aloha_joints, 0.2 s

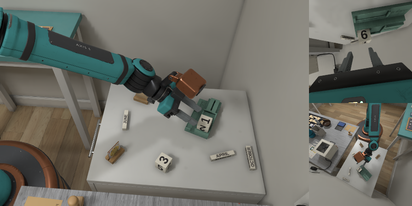R joints -5 10 117 -89 32 111, 838 -52 804, 72 -47 -52, 54 84 -1, 48. Camera 587 -502 1475, 16 61 -77, 97 -25 0
[-0.084, 0.182, 2.034, -1.558, 0.555, 1.930, 0.43]

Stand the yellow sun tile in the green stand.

[-0.025, 0.096, 2.079, -1.236, 0.359, 1.494, 0.43]
